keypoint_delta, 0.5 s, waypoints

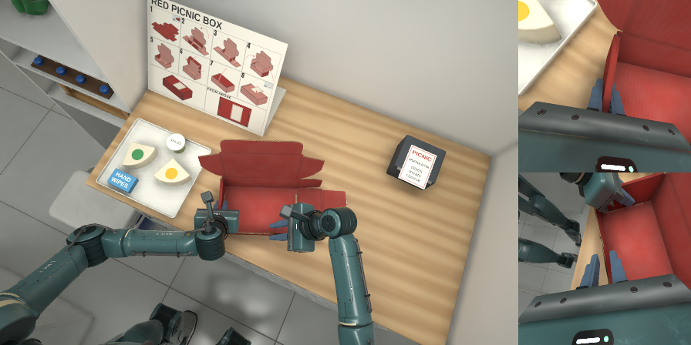R 41 876 152, -62 79 4, 5 -1 100, 20. L -108 938 239, 1 78 63, 100 2 -4, 9. Base. Camera 967, 0 94 34, 100 0 0

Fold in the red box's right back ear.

R500499500499500500499500500 L498506500491499502500498502 B501497510
